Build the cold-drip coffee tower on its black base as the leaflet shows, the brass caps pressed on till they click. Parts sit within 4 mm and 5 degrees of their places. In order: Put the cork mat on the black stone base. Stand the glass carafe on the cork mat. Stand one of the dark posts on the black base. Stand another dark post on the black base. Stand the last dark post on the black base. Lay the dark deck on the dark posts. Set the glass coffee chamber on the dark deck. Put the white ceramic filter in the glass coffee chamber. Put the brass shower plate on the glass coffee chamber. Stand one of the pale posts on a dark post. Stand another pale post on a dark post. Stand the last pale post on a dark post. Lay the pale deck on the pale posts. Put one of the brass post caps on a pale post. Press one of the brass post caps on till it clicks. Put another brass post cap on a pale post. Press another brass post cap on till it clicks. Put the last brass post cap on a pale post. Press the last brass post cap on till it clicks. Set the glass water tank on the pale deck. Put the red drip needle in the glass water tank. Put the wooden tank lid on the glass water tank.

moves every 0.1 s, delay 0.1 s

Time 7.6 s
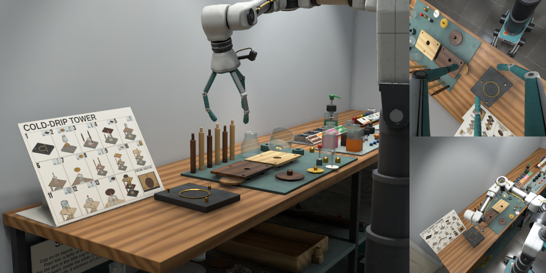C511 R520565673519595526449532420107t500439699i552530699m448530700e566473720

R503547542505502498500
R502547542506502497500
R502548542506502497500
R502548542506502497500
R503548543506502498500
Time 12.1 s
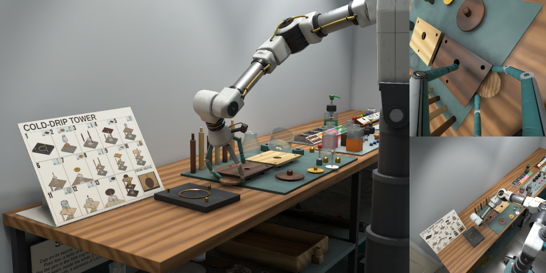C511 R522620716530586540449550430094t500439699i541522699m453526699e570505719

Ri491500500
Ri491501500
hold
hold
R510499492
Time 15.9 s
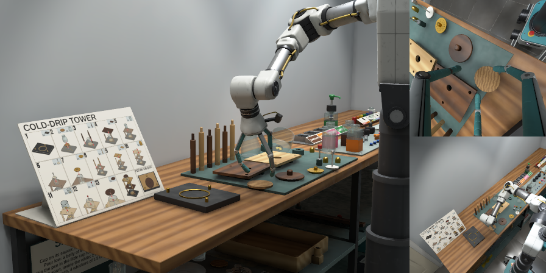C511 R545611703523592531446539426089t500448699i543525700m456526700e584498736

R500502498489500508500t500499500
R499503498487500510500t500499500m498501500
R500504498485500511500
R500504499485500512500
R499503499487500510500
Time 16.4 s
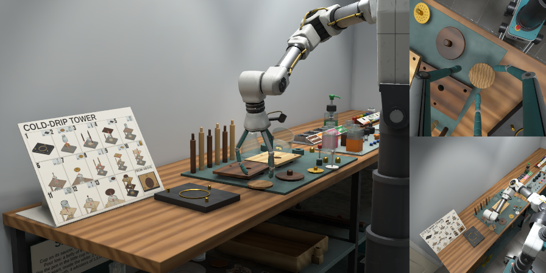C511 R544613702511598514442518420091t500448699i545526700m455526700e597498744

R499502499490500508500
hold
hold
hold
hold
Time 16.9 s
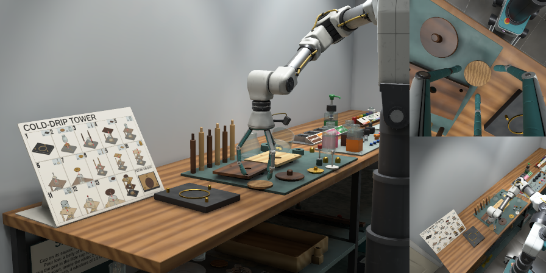C511 R543615701500600500441500419091t500448699i546526700m455526700e607499749

hold
R501509499e499502499
R501520500e498508497
R500526500e497511496
R500524499
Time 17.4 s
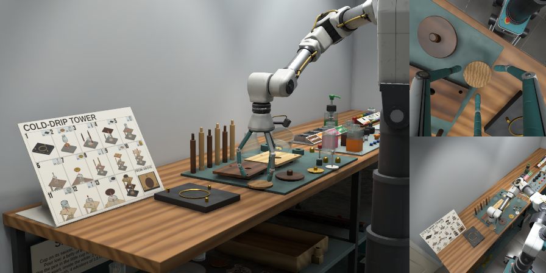C511 R543618701500600500441500419091t500448699i546526700m455526700e606500748

R500515499499500501500
hold
R502503499
Ri499502500m499501500
hold
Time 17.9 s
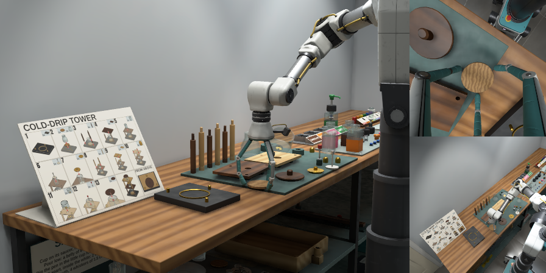C511 R542624701500600499441499419091t500448699i546525699m456525699e606503747

Rt500503500i497500500m502499500
Rt500505500i495499500m505498500
hold
Ri495498500
Rt500505500
Rm504498500
Rt500505500i499501500
Rt500505500
hold
Rt500505500m504497500
hold
Rt500505500m500499500
hold
Rt500504500i494497500m505497500
R501501498t500507500i490495500m509494500
R501495499
R501487499t500508500i492496500m509495500
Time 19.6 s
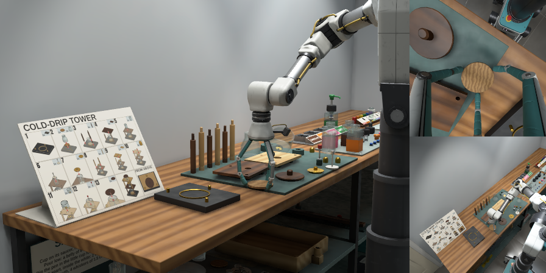C511 R543624701500600500441499419080t500453699i541523699m460523699e606503747

R501480499t500507499i493496499m509495499
R501479498
R500485498
hold
hold
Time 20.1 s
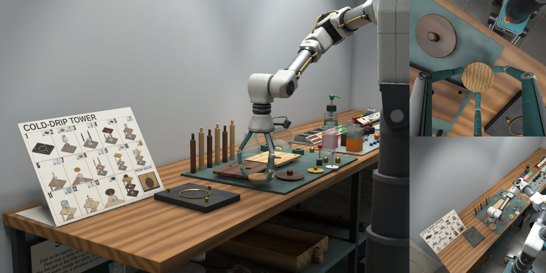C511 R543617701499600499441499419079t500455699i541523699m461523699e607500748

hold
R501499499
hold
hold
R501500500
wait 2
Ri492496500
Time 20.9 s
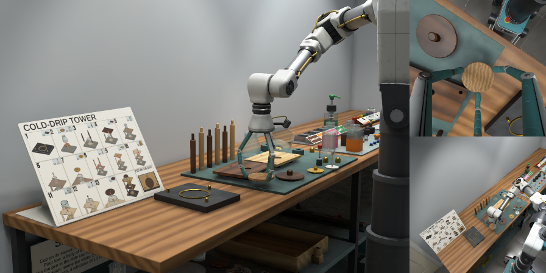C511 R543617701500600499441499419079t500455699i541523699m461523699e607500749

hold
hold
R497493496
R491487492
R478487484
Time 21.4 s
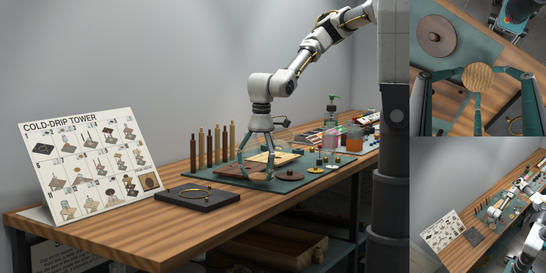C511 R542616701500600499441499419079t500455699i541524700m461523699e607499749

R466493476e465499484
R455497469
R450498466
R449498465501500500500
R452498466
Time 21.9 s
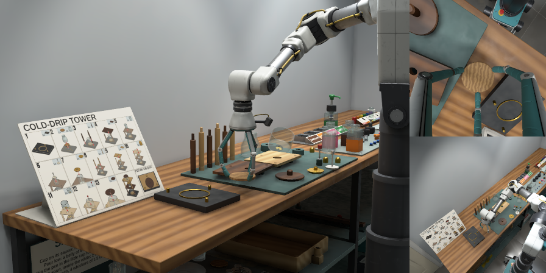C511 R525614690500600499441500419079t500455699i541524700m461523699e592499741

R461498472
R470498478
R474498482
R473499481e478502478
R465499476e473504470
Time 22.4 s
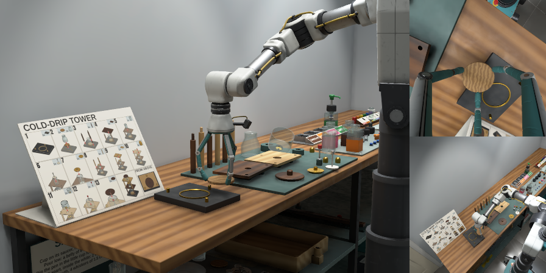C511 R509614679500600500441500419079t500455699i541524700m461523699e577502728

R458499472e468503462
R459499472t500505500m509496499
R466500476
R478503483
R487506489
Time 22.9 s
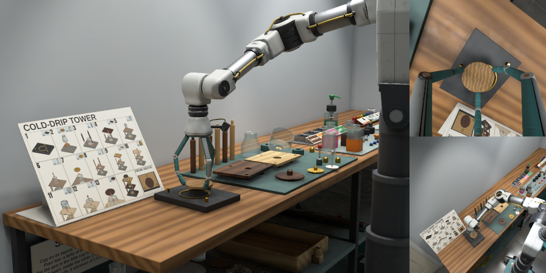C511 R492614668500600500441500419079t500455699i541524700m461523699e565504713

R494506495
hold
hold
hold
R501506499
R500513500
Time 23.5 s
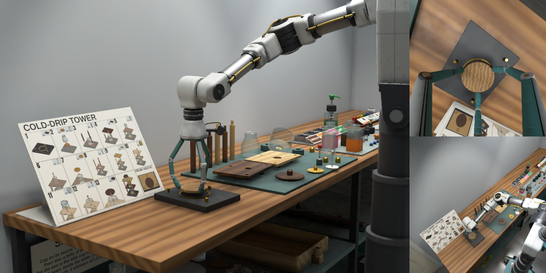C511 R489616667500600500441500419079t500455699i541524700m461523699e562506709

R500512500
R500506499
hold
hold
Rt500503500i496498500m504497500
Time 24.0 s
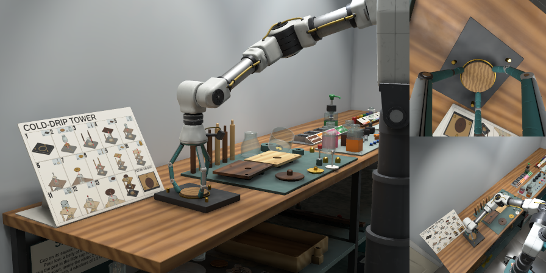C511 R489620667500600500441500419079t500455699i541523700m461523699e562508707

Rt500499500i500499500m501500500
Ri501501500m499501500
Rt500498500i502501500m499501500
Rt500498500i502502500m498501500
Rt500497500i503502500m498501500
Rt500496500i505503500m497502500
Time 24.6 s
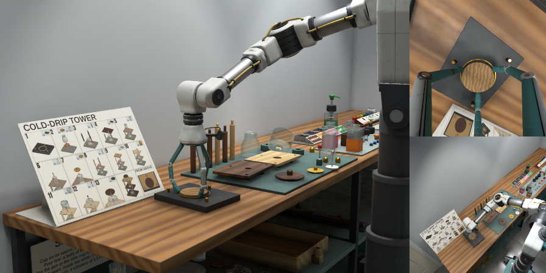C511 R489620667500600500441500419082t500453699i542524699m459524700e562508707

Ri506503501
Rt500499500
Ri499500500
R501495499i497499500
R501490499
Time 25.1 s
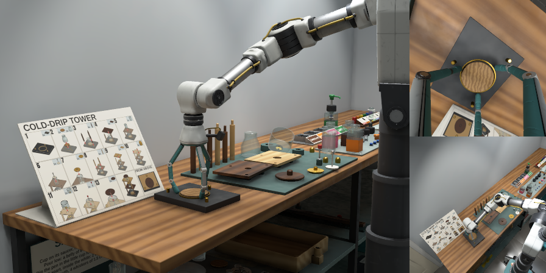C511 R489620667500600500441500419090t500449699i547527700m457526700e562509707

R500488499m499500500
R500491499t500499500
hold
hold
hold
R503490505t500503500i498499500m502498500
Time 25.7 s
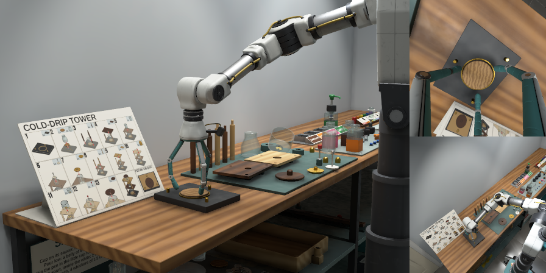C511 R489617667500600500441500419090t500448699i545526700m456526700e563507708

R506480512t500505500i496498500m504497500
R511472526500501500500t500505500e512479528
R515471537t500505500i496498500m504497500
R518472544t500501500i499500500m501500500
R518474543t500505500i494496499m506496499
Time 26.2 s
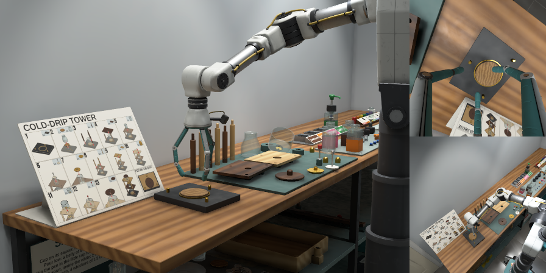C511 R493608677499600500441500420078t500455699i540523700m461523700e566501717

R515479535t500502500i498499500m502499500
R512485527t500504500i496497500m504497500
R511487528t500499500i501500500m499501500
R513486535e518488520
R518485546i501501500m498501500
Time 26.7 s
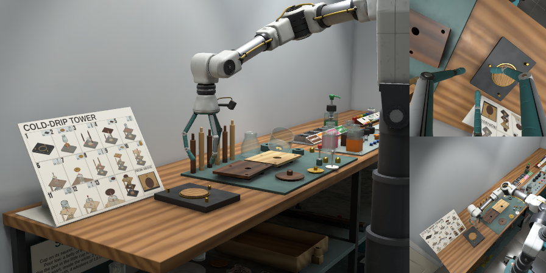C511 R499600693500600500441500420071t500458699i537521700m464521699e576495730

R522484553
R524484558
R524484559e534489525
R523483559e532487522
R523483559
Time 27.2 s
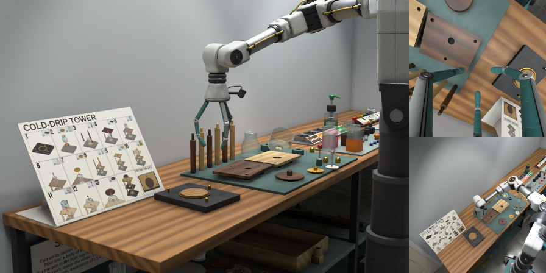C511 R509594718500600500441500420074t500457699i538522700m463521699e590489742

R524484559
R524484559
R523483559e528491513
R523483559
R524484559
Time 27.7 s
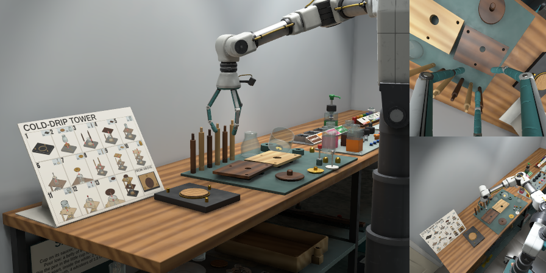C511 R519587745500600500441500420074t500457699i538522700m463521699e605485750

R524485559
R524487560
R523489560e515496504
R524493560
R524496560
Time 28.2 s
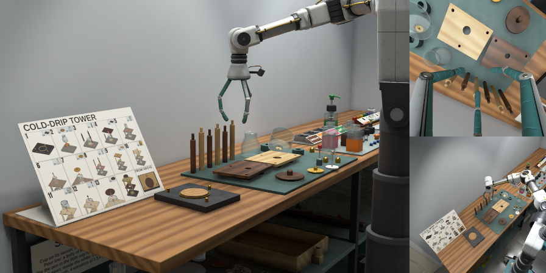C511 R529581773500600500441499420074t500457699i538522700m463521699e616482754

R525502559
R524508558
R522519554
R519528548
R515531537
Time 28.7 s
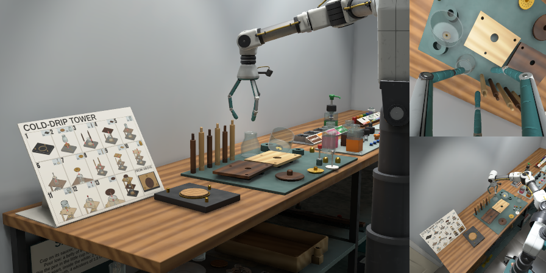C511 R540586800500600499441499420074t500457699i538522700m463521699e617485754

R512527526
R508516513
R504506504
hold
hold
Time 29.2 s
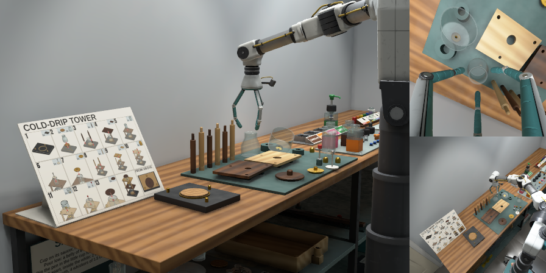C511 R543595810500600500441500420074t500457699i538522700m463521699e610493751

hold
hold
hold
R501497497
R501496496e495499500
hold
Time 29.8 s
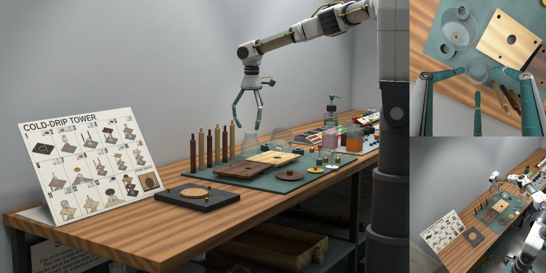C511 R543595810500600500441500420074t500457699i538522700m463521699e610493751

hold
hold
hold
hold
R502508498500499500500
R502517498
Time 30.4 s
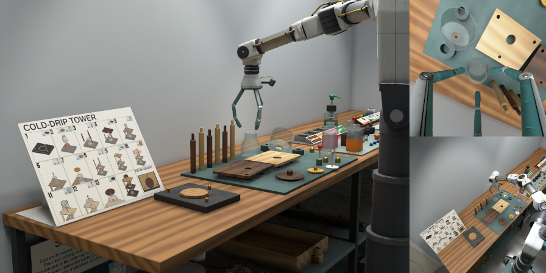C511 R543595809500600500441500420074t500457699i538522700m463521699e610491751

R502523498
R501520497
R501513497
hold
hold
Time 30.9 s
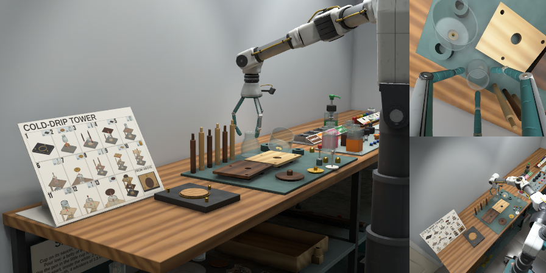C511 R543603809500600500441500419074t500457699i538522700m463521699e606497749

hold
Rt500503500i498498500m502499500
Rt500505500i496497500m504498500
Rt500505500i496497500m504498500
Rt500505500i495498500m504498500
Rt500505500i495498500m504498500
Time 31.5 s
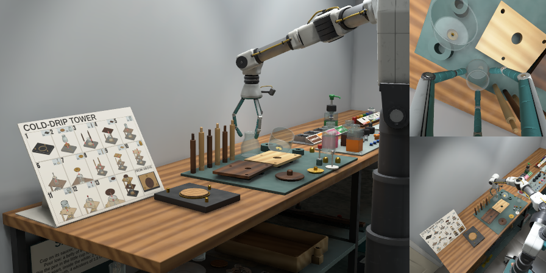C511 R543604809500600500441500419064t500462699i534519700m466519699e606497749

Rt500505500i495498500m504498500
Rt500505500i495497500m504498500
Rt500505500i495497500m504498500
Rt500505500i495497500m504497500
Rt500501500i499499500m500499500
Rt500507498i490494497m509494498
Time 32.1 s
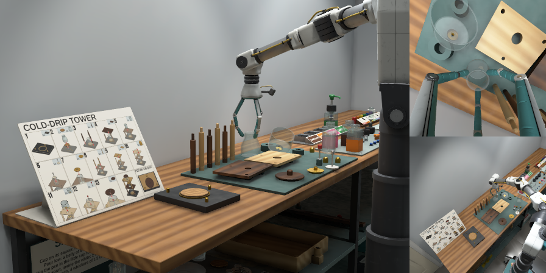C511 R543604809500600500441500419051t500469700i527516700m471517700e606497749

Rt500515496i481489494m519489495
R501496497t500520494i475485491m526485492
R501489497
R502482497
R502477498
R502477497
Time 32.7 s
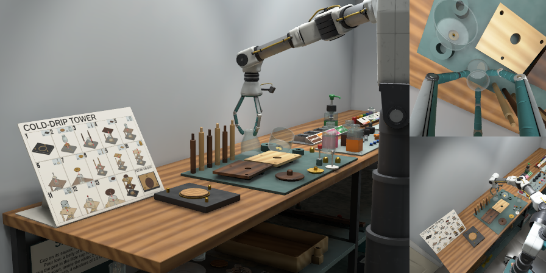C511 R543601809500600500441500419047t500472698i525515699m473517699e608496749

R501484497
hold
R501496497
hold
hold
R501490486t500517496i475487492e504493504
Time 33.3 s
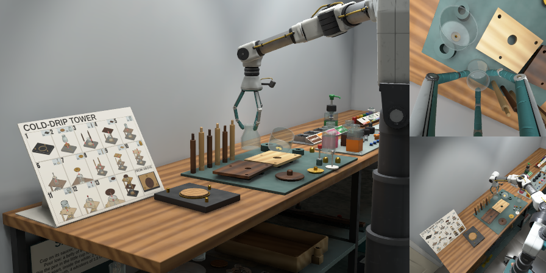C511 R543596809500600500441500419047t500472698i525515699m473517699e610493751

R501482473
R501472460
R501469454
R500475457
R499485463
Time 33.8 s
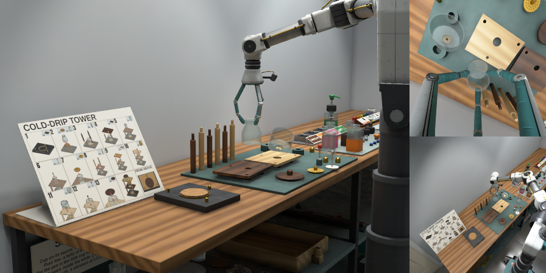C511 R543587796500600501441500419047t500472699i525515699m472517699e621486755

R498493467
R498498466
R496500458e502498501
R494501447e502498500
R491501439e497499500
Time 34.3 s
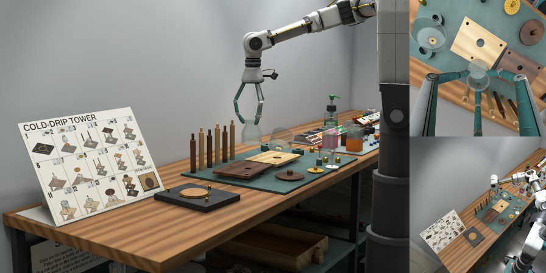C511 R542586780500600500441500419047t500472699i525515699m472517699e626484756

R490502436e496501499
R489503435e490502499
R486502436m526485491
R485502437
R484501439
